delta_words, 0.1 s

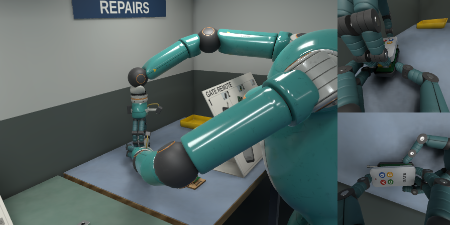R -115 427 1107, 0 100 -2, -10 -2 -99, 89, tips 0 -55 145, 12 51 146, -12 51 146. L -102 462 1073, -8 27 96, 98 22 2, 45, tips 0 11 137, 12 -59 147, -12 -43 148. Base. Camera 486, -1 28 96, 100 3 0

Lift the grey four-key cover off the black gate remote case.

R up 6 close 15t500537495i500470497m500470497 L down 1 close 15t500482489i500500500m500534493
